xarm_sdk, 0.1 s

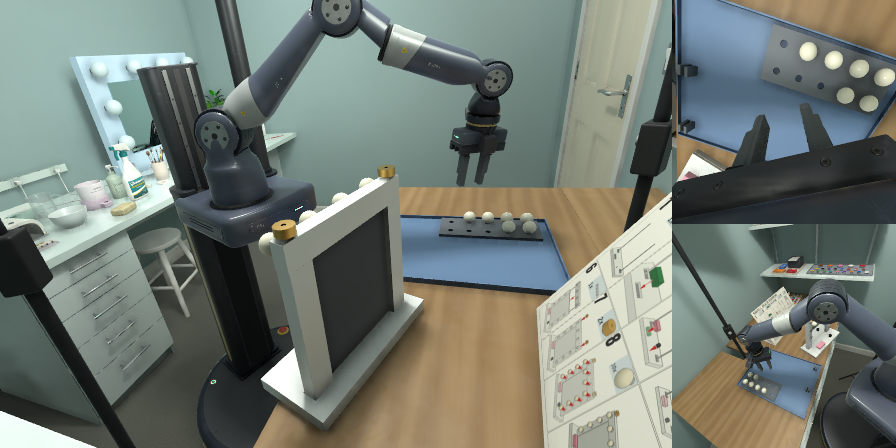R 508 353 162, -14 -2 -99, 52 85 -9, 38. Base. Camera 843 -413 454, -66 62 -43, 72 68 -12
arm.set_servo_cartesian([507.6, 353.2, 161.8, -174.5, -6.0, 147.8])
arm.set_gripper_position(296)
base.move(0.0, 0.0, 0.0)

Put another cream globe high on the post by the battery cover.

arm.set_servo_cartesian([501.8, 390.4, 123.5, -177.2, -10.3, 152.6])
base.move(0.1, 0.0, 0.0)
